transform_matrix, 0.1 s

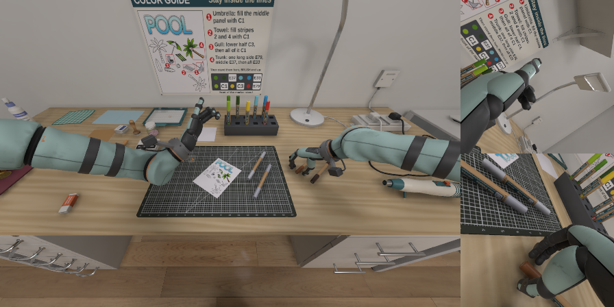R 629 -242 14, 0 0 -100, 76 65 0, 30, tips 12 18 105, 20 61 106, 6 60 105. L 616 28 228, -4 -91 42, -100 2 -5, 0, tips 55 -80 67, 19 -57 83, 4 -59 87. Base. Head 0 23. Camera 276 -1 431, 72 0 -69, 0 -100 0
right matrix: -0.649 0.761 -0.005 0.629 0.761 0.649 0.004 -0.242 0.006 -0.001 -1.000 0.014; gripper: 0.030; thumb: 0.012 0.018 0.105; index: 0.020 0.061 0.106; middle: 0.006 0.060 0.105
left matrix: -0.037 -0.998 -0.042 0.616 0.417 0.023 -0.908 0.028 0.908 -0.051 0.416 0.228; gripper: 0.000; thumb: 0.055 -0.080 0.067; index: 0.019 -0.057 0.083; middle: 0.004 -0.059 0.087
base: 0.000 0.000 0.000
head: 0.001 0.400

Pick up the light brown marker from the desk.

right matrix: -0.649 0.761 -0.005 0.628 0.761 0.649 0.004 -0.242 0.006 -0.001 -1.000 0.026; middle: 0.006 0.061 0.106
left matrix: -0.037 -0.998 -0.042 0.616 0.418 0.023 -0.908 0.028 0.908 -0.051 0.416 0.228; thumb: 0.054 -0.081 0.067; middle: 0.004 -0.059 0.088
